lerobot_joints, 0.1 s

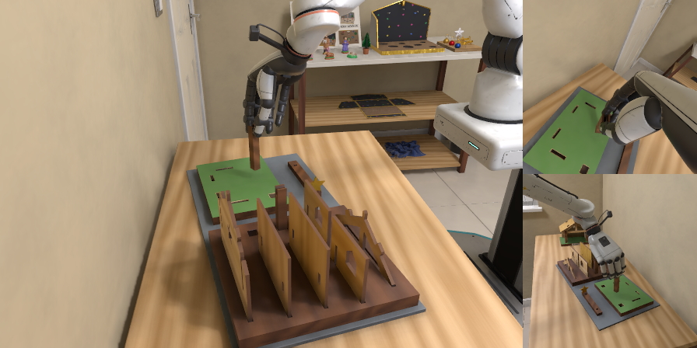R joints -17 29 89 -59 65 103, 742 84 164, 25 15 -96, 24 -97 -9, 7, tips 21 50 177, 30 83 179, 6 74 177, -18 73 173, -40 76 155. Torso joints 482. Base. Camera 832 994 533, -10 -87 -48, -99 13 -4
{"j1.pos": -16.7, "j2.pos": 29.5, "j3.pos": 88.9, "j4.pos": -58.6, "j5.pos": 65.1, "j6.pos": 103.3, "grip.pos": 5, "thumb_x.pos": 21.2, "thumb_y.pos": 49.7, "thumb_z.pos": 176.7, "index_x.pos": 30.0, "index_y.pos": 82.5, "index_z.pos": 178.9, "middle_x.pos": 5.9, "middle_y.pos": 73.9, "middle_z.pos": 176.9, "ring_x.pos": -17.6, "ring_y.pos": 73.2, "ring_z.pos": 172.9, "little_x.pos": -39.6, "little_y.pos": 76.5, "little_z.pos": 155.2, "t1.pos": 482.0, "forward.pos": 0.0, "left.pos": 0.0, "turn_left.pos": 0.0}

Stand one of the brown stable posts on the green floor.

{"j1.pos": -15.5, "j2.pos": 31.0, "j3.pos": 87.2, "j4.pos": -60.6, "j5.pos": 71.0, "j6.pos": 107.7, "grip.pos": 0, "thumb_x.pos": 22.8, "thumb_y.pos": 56.4, "thumb_z.pos": 175.1, "index_x.pos": 29.3, "index_y.pos": 75.1, "index_z.pos": 176.3, "middle_x.pos": 5.9, "middle_y.pos": 73.9, "middle_z.pos": 176.9, "ring_x.pos": -17.7, "ring_y.pos": 73.2, "ring_z.pos": 172.9, "little_x.pos": -39.5, "little_y.pos": 76.4, "little_z.pos": 155.2, "t1.pos": 482.0, "forward.pos": -0.2, "left.pos": 0.3, "turn_left.pos": 0.0}
